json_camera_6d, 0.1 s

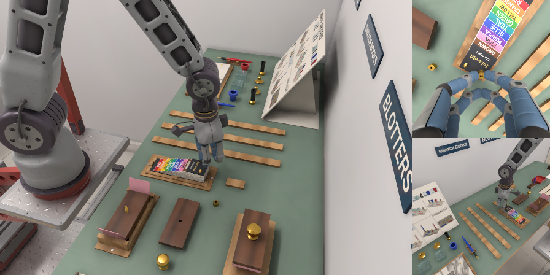R 11 57 848, 8 75 66, -29 -62 73, 7, tips 18 -11 146, 18 12 146, -18 5 143, -18 -5 143. Base. Camera 1498, 0 -76 -65
{"arm": {"position": [0.011, 0.057, 0.848], "rotation": [-0.955, 0.245, -0.167, -0.287, -0.619, 0.732], "gripper": 0.007, "thumb": [0.018, -0.011, 0.146], "index": [0.018, 0.012, 0.146], "middle": [-0.018, 0.005, 0.143], "ring": [-0.018, -0.005, 0.143]}, "base": [0.000, 0.000, 0.000]}

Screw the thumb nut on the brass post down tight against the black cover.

{"arm": {"position": [0.012, 0.058, 0.847], "rotation": [-0.978, 0.185, -0.096, -0.194, -0.634, 0.749], "gripper": 0.000, "thumb": [0.018, 0.011, 0.134], "index": [0.018, -0.019, 0.128], "middle": [-0.018, -0.019, 0.128], "ring": [-0.018, 0.019, 0.129]}, "base": [0.000, 0.000, 0.000]}
